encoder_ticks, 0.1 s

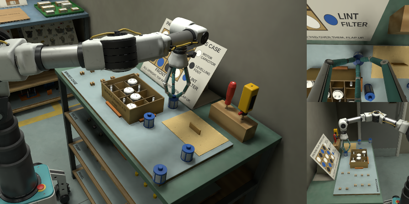R joints 108 34 -113 60 -73 83 -47, 689 -225 80, 0 0 -100, -34 -94 -1, 18, tips 0 -16 199, 13 8 199, -13 7 200. Torso joints 299. Base. Camera 111 -1102 764, 39 72 -57, 90 -44 7
3282,2436,766,2735,1220,2991,1512,18,0,-16,199,13,8,199,-13,7,200,299,0,0,2048

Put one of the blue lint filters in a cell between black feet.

3278,2435,766,2733,1219,2987,1511,6,0,-9,197,4,2,196,-3,2,196,299,0,0,2048
